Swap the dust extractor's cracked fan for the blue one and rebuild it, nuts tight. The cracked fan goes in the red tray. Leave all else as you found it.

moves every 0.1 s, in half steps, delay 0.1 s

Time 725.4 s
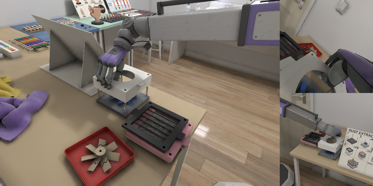C535 R477585383487596474453471417016t515535620i521568622m503564622r488565618l472568608e514539406

R503548501
R503546501
R503538501
R502526499
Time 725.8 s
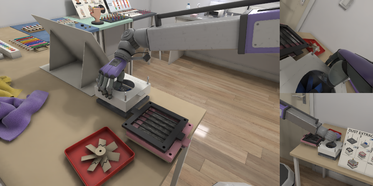C535 R478596383487596474453471417016t515535620i521568622m503564622r488565618l472568608e514548407

R503516498
R503506501
R503500501
hold
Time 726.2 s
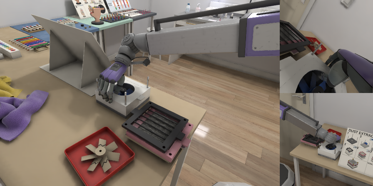C535 R478600383487596474453471417016t515535620i521568622m503564622r488565618l472568608e514552407

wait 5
R502500499500500500500t499512496i500496499m501489496r500499499
Rt500499500i500501500m500501500r500501500
Rl500501500
hold
Rt500499500i500501500m500501500r500501500l500502500
Rl500502500
Rt500495500i500505500m500505499r500505500l500506500
Rt500486501i500510501m500510500r500510501l500509499
Rt500483501i500514501m501513500r500514501l500511498
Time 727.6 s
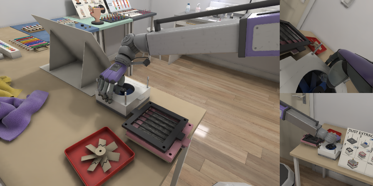C535 R478600383487596474453471417022t515532620i521571622m503568622r488567618l472572608e514552407

Rt500485502i500513501m501512501r500513501l500510498
Rt500491501r500508501
Rt500494500
R501496502501504497500t500494500i500499500
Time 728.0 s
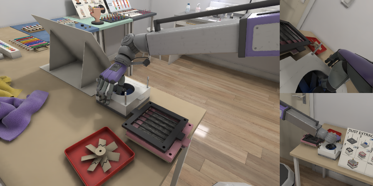C535 R478600383487596474453471417052t515517622i521586623m504582623r488582619l472584606e514552406

R498492501500510493500t500493500i500498500
R498490501507510489500t500493500i500497500
R501490502515506486500t500493500
R502490503519502486500i500498500
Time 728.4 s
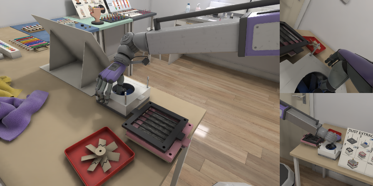C535 R477599382491597477447476419055t515514622i521585623m504583623r488584620l472585606e513550405

R504490502522500486500
R503484501517500490500
R502476499t500501500
R503464501t500503500
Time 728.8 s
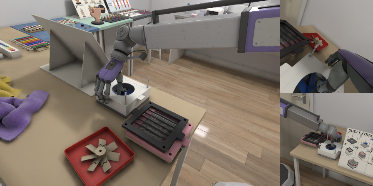C535 R477597383500600491445492417060t515508622i521583623m504583623r488584620l472585606e510543400

R503450501t500504500
R503454501
R503478501
hold
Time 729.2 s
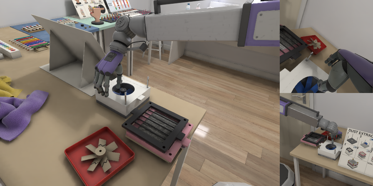C535 R478589383501600491445493417056t515512622i521583623m504583623r488584620l472585606e510536400

hold
R502498499
R502490499t500496500i500504500m500504500r500504500l500504499
R502478499t500492500i500508499m500508500r500508500l500507498
